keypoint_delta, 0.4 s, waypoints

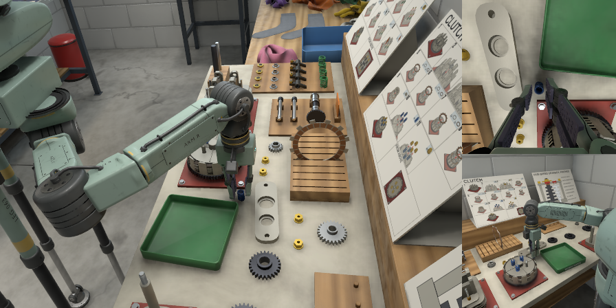R -36 653 706, 0 100 0, -99 0 15, 25. Base. Camera 691, -6 61 79, 100 9 0

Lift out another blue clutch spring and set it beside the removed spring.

R499450508 B500500500
